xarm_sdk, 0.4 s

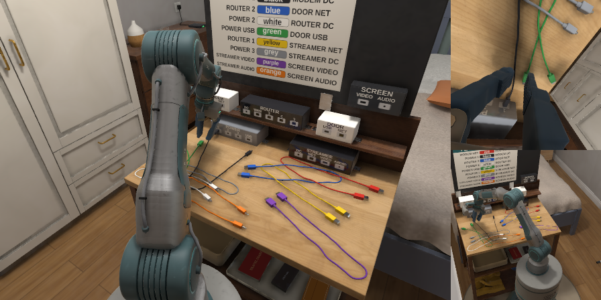R 615 244 68, 4 22 -97, -5 97 22, 24. Base. Camera -217 -268 645, 74 37 -56, 42 -91 -5
arm.set_servo_cartesian([615.3, 243.9, 67.5, 167.4, 3.0, -177.8])
arm.set_gripper_position(226)
base.move(0.0, 0.0, 0.0)

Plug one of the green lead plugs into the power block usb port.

arm.set_servo_cartesian([623.0, 262.2, 48.5, 166.9, 3.5, -176.1])
base.move(0.0, -0.1, 0.0)
